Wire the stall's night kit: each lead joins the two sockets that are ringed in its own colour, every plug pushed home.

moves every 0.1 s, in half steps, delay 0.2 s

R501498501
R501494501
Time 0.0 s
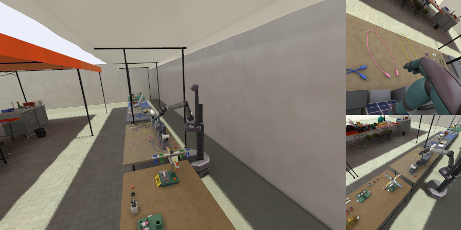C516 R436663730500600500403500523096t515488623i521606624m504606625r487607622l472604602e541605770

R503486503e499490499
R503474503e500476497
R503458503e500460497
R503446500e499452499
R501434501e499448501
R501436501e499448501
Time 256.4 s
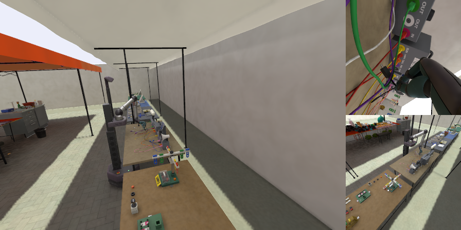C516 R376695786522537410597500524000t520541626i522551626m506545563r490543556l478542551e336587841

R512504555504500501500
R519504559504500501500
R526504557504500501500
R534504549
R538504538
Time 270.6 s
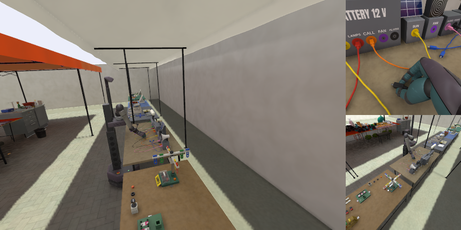C516 R383716746523583551591500459000t515534625i516555625m506543568r490540560l479540554e321593709

R508424477503500503500t502513496i502487495m500500497l500501498e444440510
R530426465506498508500e432460499
R554436455507502513500t502514496m500501498r499501499
R576452448508510515500l500501499e473496494
R586468455509520517500m500501499r499502499e532488519
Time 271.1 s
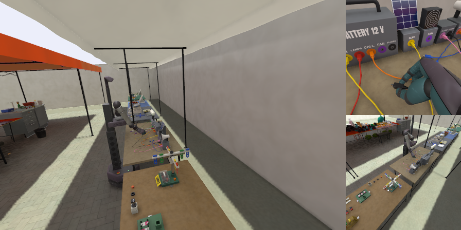C516 R386702742520582553592504460001t515533625i516556625m507544564r490541557l479541551e312583711

R581482475508528515500e591464561
R571490495503532511500e612452586
R558494508502536507500t502517494i503484494
R549496516500542503500t502520493i503481492
R540500519500546500500t503523491i504479490
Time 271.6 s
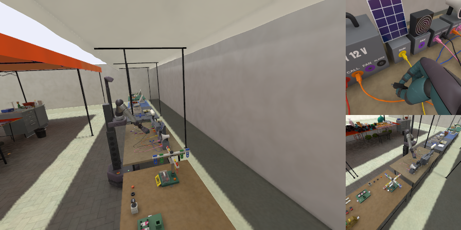C516 R402697736520582554583515446002t515534625i516556625m507545563r490543556l478542550e319578717

R530502520498546496500t503525490i504476488
R520506519497546492500t503527489i505473487e600488641
R508508518495546487500t504528488i505473486e598502653
R499512516494542486500e599518672
R495512511495534487500e593538692
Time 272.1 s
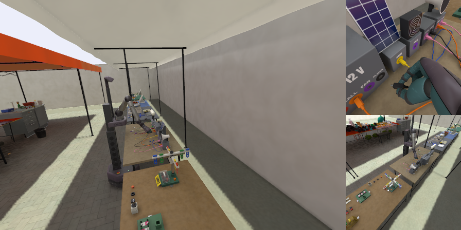C516 R410698740538581545562515423001t514535624i517555626m507545563r490543556l478542550e342571743

R495508509495526490500e584562717
R492508509495522490500e572594738
R492508509495520490500e554638760
R492512506495520490500e528688768
R500506508495518490500e488730761
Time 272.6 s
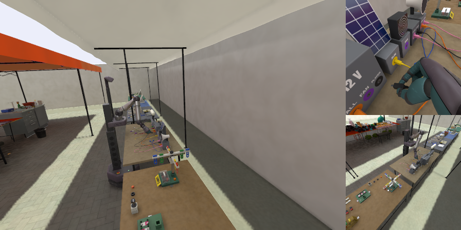C516 R410701741553578533544508410000t514535624i516555625m507545563r490543556l478542550e360580784

R502504510495518490500e447756728
R513502515494516489500e416756677
R527512518494514489500e414706617
R540522519495512490500e430646566
R539526514t504524491i505476490e461580527
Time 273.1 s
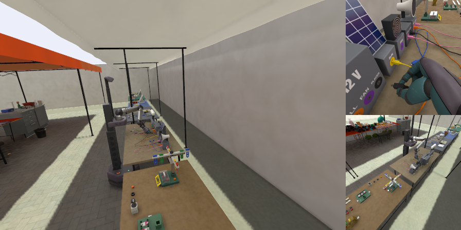C516 R411702743561576523532502405000t514535624i516555625m507545563r490543556l478542550e358626834

R530522509t503516495i503484494e482538510
R517514502t502514496i502486495e496514502
Ri503485495e500504500
hold
R499500499
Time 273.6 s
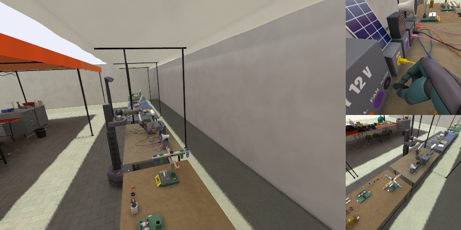C516 R418706746565574519529500404001t513534625i516556626m507545563r490543556l478542550e349645842

hold
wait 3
R498500496
hold
hold
hold
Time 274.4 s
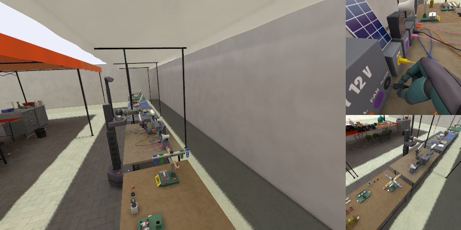C516 R418707746565574519528500404001t513534625i518556626m507545563r490543556l478542550e349645842

R499500499500508500500e495496506
R497498500500514500500e490488513
R497498503500522500500e482486522
R499498504500528500500e482480522
R500500503500528500500e486472520
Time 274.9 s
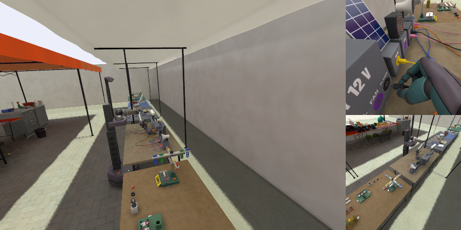C516 R418707746566574516524500403001t513534625i518556626m507545563r490543556l478542550e348645843

R500498503500524500500e492470514
R500498500500516500500
hold
hold
hold
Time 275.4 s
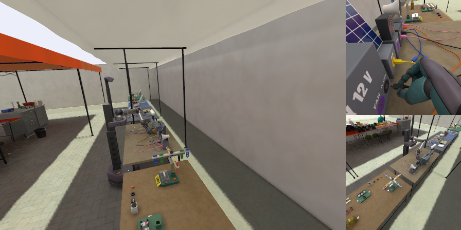C516 R419706746567574505507500400001t513534625i518556626m507545563r490543556l478542550e346640846

hold
R500500500500502500500
R503500503500504500500e499496501
R507500504e497500503
R509498503e497502503
R507498501e500500500
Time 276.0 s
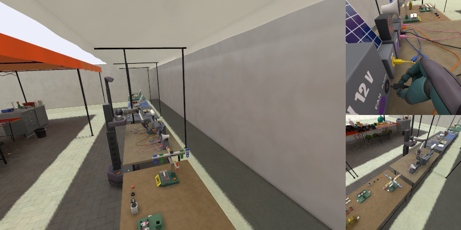C516 R419707746567574503505500400001t513534625i518556626m507545563r490543556l478542550e346638846

R507498501e501498499
R509500503e503498497
R509498503
R509498505
R510498507t504518494i502481492
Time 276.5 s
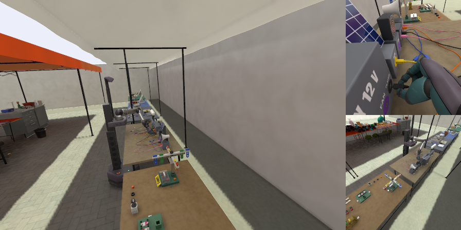C516 R421707747567574503505500400001t513534625i518556626m507545563r490543556l478542550e345639846

Rt504521493i502479491
Rt505523491i502476489
Rt506525490i501474487
R506502505t507528488i503471485
Rt507529488i505469485
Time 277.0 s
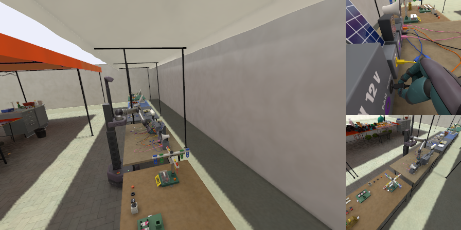C516 R422706747567574502504499400000t511536624i517556626m507545563r490543556l478542550e346637846

hold
R501502501503496500500
R496502499503494500500
R489504495500490500500
R483502492500488500500
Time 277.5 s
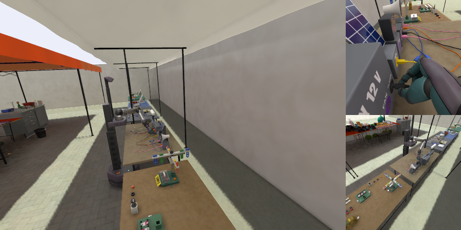C516 R422706747567574503505500400000t511536624i517556627m507545563r490543556l478542550e346637846

R480500492500488500500t506530487i505468484
R481498491500490500500t507527489i505471486
R486498492500492500500t506519494i503479492
Rt506515496i502483494
hold
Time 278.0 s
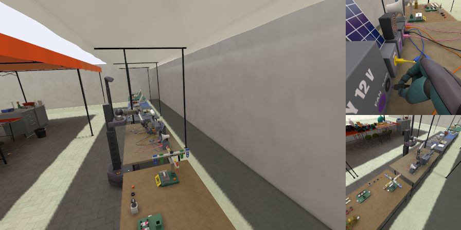C516 R419706747567574508512500401000t510536624i516556626m507545563r490543556l478542550e343645847

Rt506517495
hold
hold
R503498497501504499500
R506498497501508499500
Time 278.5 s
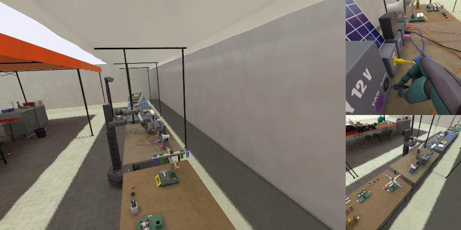C516 R418706746566574509514500401001t511534625i516555627m507545563r490543556l478542550e343648846

R510496498500510500500
R510496498500510500500
R511496500500508500500
R510498501
R509498503
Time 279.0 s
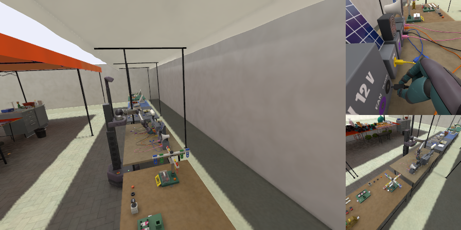C516 R420706746567574506508500400001t511534625i516556627m507545563r490543556l478542550e344643846

R509500503
R509500503
R509500505
R509498508t506519494i504481493
R510500510t506521493i504478491
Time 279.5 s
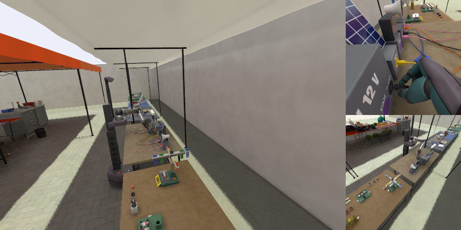C516 R421706747567574504507500400001t511535625i516556627m507545563r490543556l478542550e346640846

R510500510t506523491i502475489
Rt507524490i498473487
Rt509527489i503470485
Rt510530487i505467483
hold
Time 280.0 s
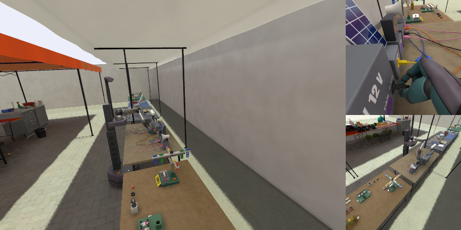C516 R423705747567574504506500400000t508537624i517556627m507545563r490543556l478542550e346638846

Rt510530487i506468484
R504502504t510532486i506466482
R507500507
R510500510i507465482
R513504512
R516508515
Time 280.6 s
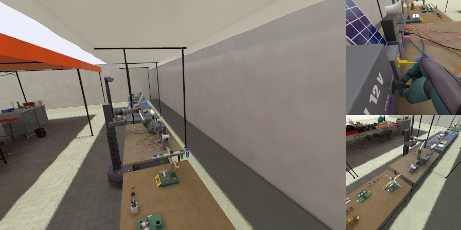C516 R423705747567574504506499400000t507537624i517555627m507545563r490543556l478542550e346638846

R519506515
R519504515
hold
hold
hold
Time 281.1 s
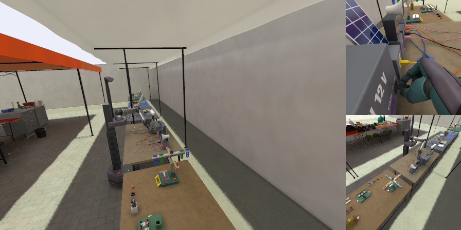C516 R424705748567574503506499400000t506538623i516557627m507545563r490543556l478542550e347637846

R515504514
R517504514
hold
hold
R516504515
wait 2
R504504504
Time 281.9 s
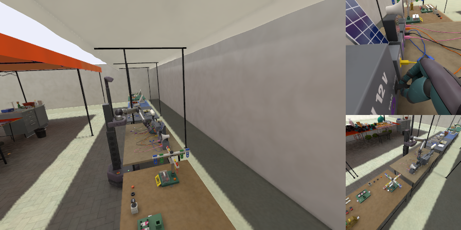C516 R424705748567574503505499400000t505539623i516557627m507545563r490543556l478542550e347636845

R496504496
R494504495
hold
Rt512532485i507464481
hold
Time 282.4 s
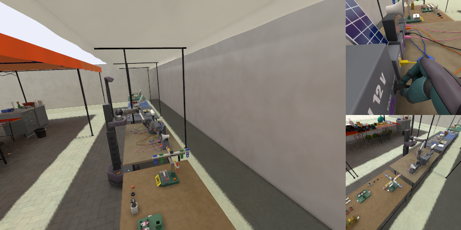C516 R424705748567574504506500400000t506538624i516556627m507545563r490543556l478542550e346638846

hold
R499500499
R499500499500500500500
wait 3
Rt511529488i506468484m500500501r500500501l500500501
Rt509516495i502484494m500499505r500499504
Rt508500499i499501498m500498508r500498508l501498505
Rt508494500i498511500m500500506r500499506l501497508
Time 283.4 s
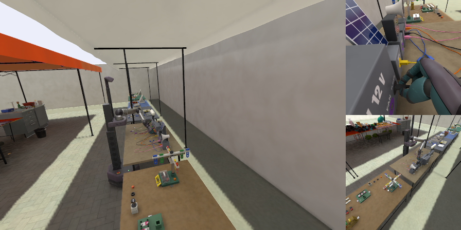C516 R424706747568574504506500400000t507537624i517555627m507545563r490543556l478542551e346638846

Rt509494500i499510499m500500506
Rt507496501i499507499m500500505r500500502
Ri500501499r500500502
Rt499500500i500499500
R496500496500498500500t498501500r500500501
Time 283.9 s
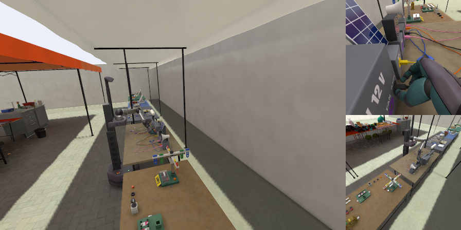C516 R424706747567574504507500400009t517530624i515565625m507543574r490541564l479539559e346639846

R494500495501492501500i500499500r500499501
R488502492500484503500i500499500
R486502492502478504500
R483504489500472506500
R481504491500470506500
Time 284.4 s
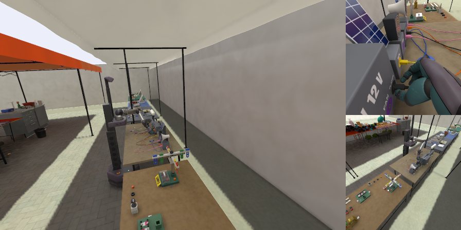C516 R423706747566574508512500401008t515530625i515563625m507543575r490540566l479539559e346642845

R483504489497470506500
R484502491499476504500
R489502495500482503500
hold
R496500499500496500500
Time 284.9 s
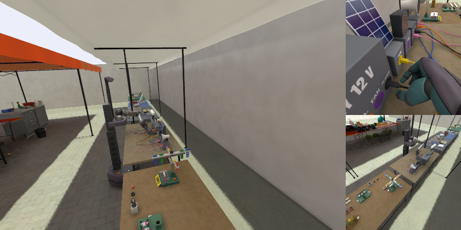C516 R419707746560577520531500405008t515530625i515563625m507543575r490540566l479539559e345654842

R499500499
hold
hold
Rt500506500i501495500
hold
Rt500506500i501495500
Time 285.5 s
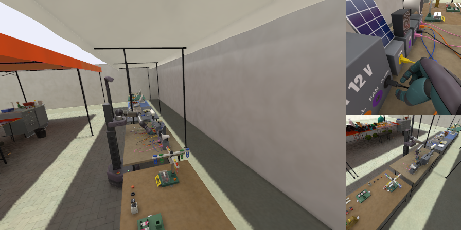C516 R419707746559578522534500406008t515531625i515563625m507543575r490540566l479539559e345656841

Rt500506500i500495500
Rt500505500i500495500
Rt500501500i500495500
R500498497t500504499
R503498500t501508498i501494498m500500498r500500499l500501499
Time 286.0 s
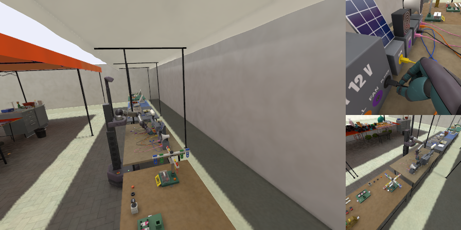C516 R419707746559578522534500406000t515538625i516555626m507543575r490540566l479539559e345656841

R507498501m500500497r500500497l501501498
R510498504t501508498m500500497l501500497
R513498504m500500497r500500497l500500498
R514498505m500500497r500501498l500501498
R514498505r500501498
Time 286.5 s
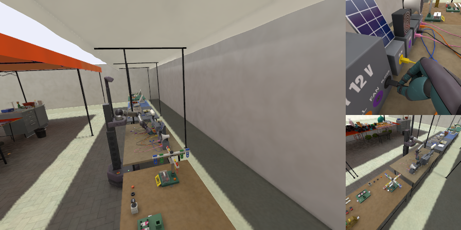C516 R419707746559578521534500406000t514540625i516554626m507543572r490540563l479539557e345656841

Rt502508498i501494498m500500498
Rr500501498l500500499
Ri501493498m500501498
Rl500500499
Rr500500499
Rt503510497i502491497
R513498510t503515495i502486495m500500499l501500499
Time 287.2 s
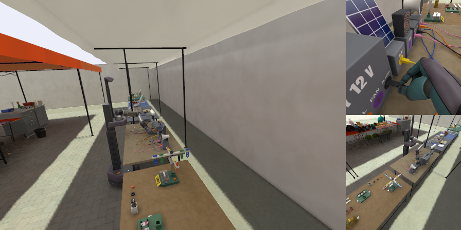C516 R419707746559578521533500406000t513540625i516554626m507544567r490542559l478540554e346655841

R513498512t504520492i503482492m500500498r500501498l501501498
R515498514m500500497
R516500512r500501498l500501498
R516498512t504518493m500500498r500501498
R517498514
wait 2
R507498504501498499500
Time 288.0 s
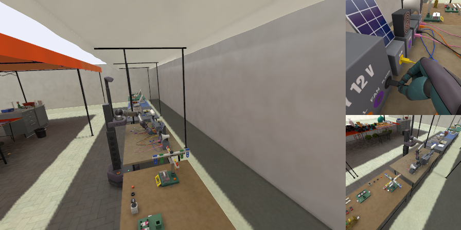C516 R419707746559578520533500405000t513542624i516554626m507545563r490543556l478542551e345655842

R499500499501500499500
R497500497
R497500497
hold
hold
R499498499500500500500
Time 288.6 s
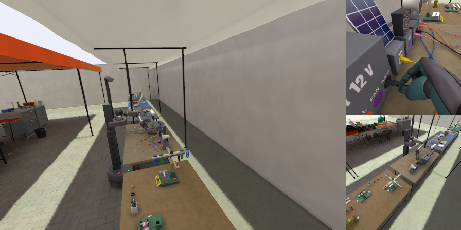C516 R419708746559578520532500405000t514542624i516554625m507545563r490543556l478542551e345655842

Rt503511495i502488495m500500501r500499501l500500501
Rt502499499i500500499m500500504r500498504l500500503
R500498497t501489500i499509500m499499510r500499506l501498508
Rt501488500i499510500r500499505
Rt501488500i499511500
Rt500495500i499505500m500500502r500500502
Rt500499500i500501500r500500502l500499501
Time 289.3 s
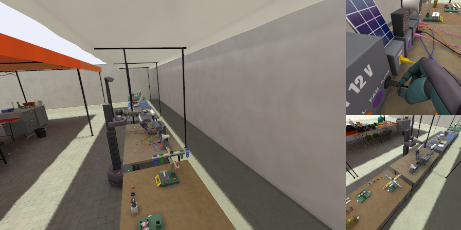C516 R419707746559578520532500405003t515534624i516560625m506544572r490541562l479540558e345655841

R500498500
R509498503500504500500r500500502
R517496505501508499500
R517496505r500499501
hold
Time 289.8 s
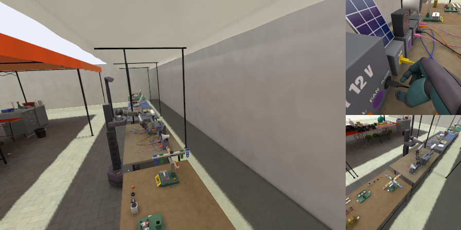C516 R420707746559578520532500405010t515529624i516564625m506544574r490541565l479539560e346654842

hold
R499498499
hold
hold
Rt500504500i500497500
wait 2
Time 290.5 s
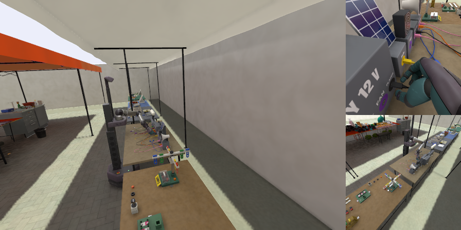C516 R422707747560578519529500404009t515529624i516564625m506544574r490540566l479539560e346652842

Rt500503500i500497500
Rt500503500i500497500
Rt500499500i500497500
Ri500496500
Rt500505499i500496499l500500499
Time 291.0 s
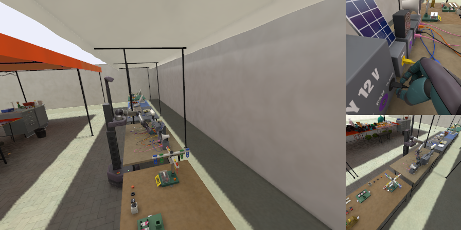C516 R422707747560578519529500404003t515533624i516560625m506544574r490540566l479539560e346652842

Rt501518494i502485494m500500498r500501498l500501498
Rt503528489i505476488m500500497r500500497l501500497
Rt503530487i505474486m500500497l501501497
R500498500t504529487m500500497r500500497
R503498500t504529487i505474487m500500497r500500497l500500497
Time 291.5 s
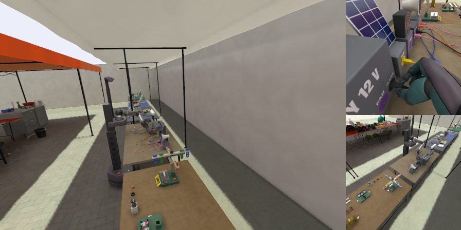C516 R422707747560578519529500404000t515535624i516557625m506544572r490541564l479539558e346652842

R504498501m500500497l500500498
R506498503m500500497r500500497l500500498
R506498503m500500497l500501498
R509498503
R510498504m500500497r499501498l500501498
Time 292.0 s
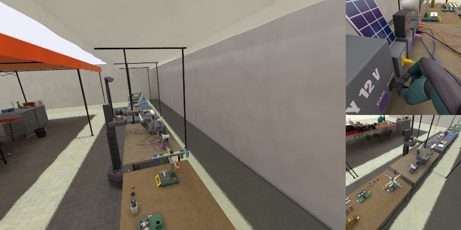C516 R422707747560578518529500404000t514536624i516557625m506544567r491540559l479540554e346651842

R510498504
hold
Rt506528487m500501498r500501499l500501499
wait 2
R509498505t507528488r500501499
hold
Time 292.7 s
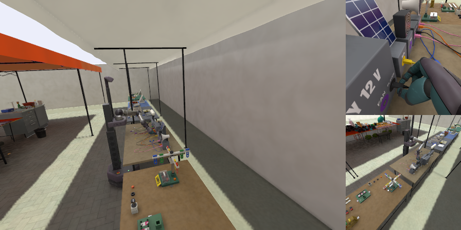C516 R422707747560578518528500404000t513536623i516557625m506545563r490542557l478542551e346650842

R510502507
R512504508
hold
R513500510
hold
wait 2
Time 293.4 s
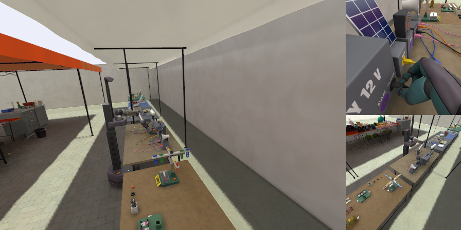C516 R423707747560578518528500404000t514536623i516557625m506545563r490542556l478542551e346651842

R514500508
R517500511
Rt508528487r500501500
hold
Rt505528487
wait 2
R504500501e497514497
R494500495
R494500495
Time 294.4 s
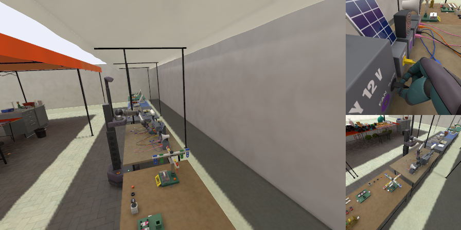C516 R423707747560578517528500404000t512537623i516557625m506545563r490543556l478542551e346650842

R496500496
hold
hold
hold
hold
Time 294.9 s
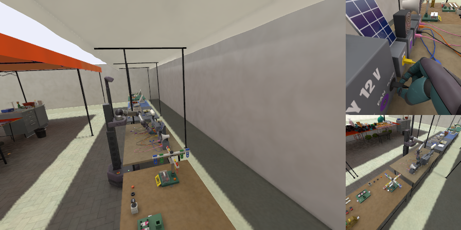C516 R422707747560578518529500404000t514536623i516557625m506545563r490543556l478542551e346652842

R497498497
R496498496
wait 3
R496500496
hold
hold
Rt501515495i502486494
Rt499500500i500499500
Rt500498500i500502500
Rt500497500i500503500
hold
hold
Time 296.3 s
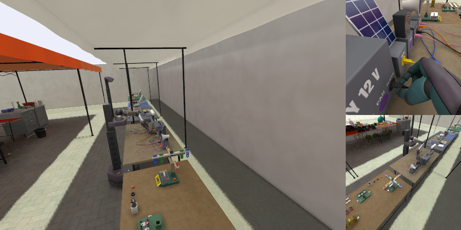C516 R422707747561577519529500404003t515533624i516558625m506545563r490543556l478542551e346653842

R496500496
R489500495500496500500
R483500492500492500500
R480500492500490500500
R483500495i499501500m500499503r500498502l500499502
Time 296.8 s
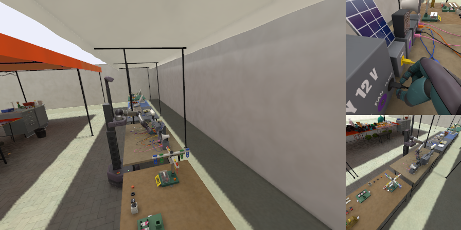C516 R421707746560578519529500404006t515532624i516560625m506545563r490543556l478542551e346653842

Rt500499500m500500504r500497504l501498503
Ri499502500m500499508r500498507l501498506
hold
Rm500501504r500500503l500500503
Rm500500502r500500502l500500502
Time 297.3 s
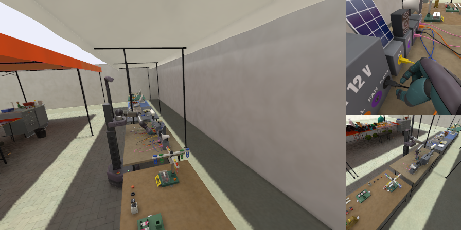C516 R418707745559578521534500406007t515531624i516562625m506544567r490540560l479540554e345656841

Rm500499503r500500502l500500502
Rm500499503
Rr500500502
R500500500
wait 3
Rt500504500i500496500
hold
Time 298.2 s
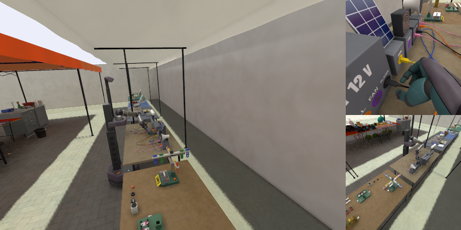C516 R419707746559578521534500406007t515531624i515563625m507543574r490540566l479540559e345656841

Ri500496500
Rt500503500i500496500
Rt500503500i500496500
Ri500496500
Rt500503500i500496500
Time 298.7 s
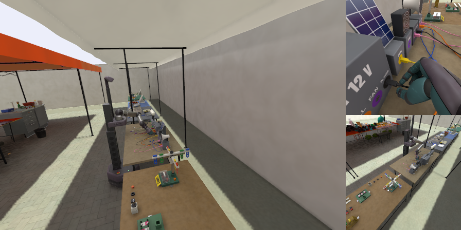C516 R419707746559578521534500406000t515536624i516558625m507543574r490540566l479540559e345656841

Rt500503500i500495500
Rt501500500i500499499
Rt501505499i501494498m500500499r500500499l500500499
Ri501493498m500500497r500500497l500500498
R503498500
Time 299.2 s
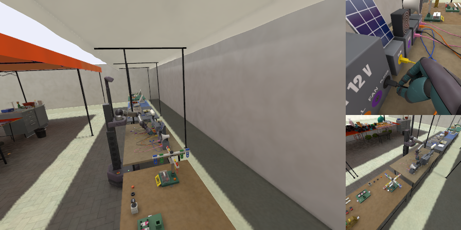C516 R418707746559578521534500406000t515537624i516555626m507543574r490540566l479540559e345656841

R506498503m500500497r500500497l501500498
R510498504m500500497r500500497l501500498
R511498505t501506499r500501498
R513498507
R513498507t502507498i501493497m500500499r499501499l500501499
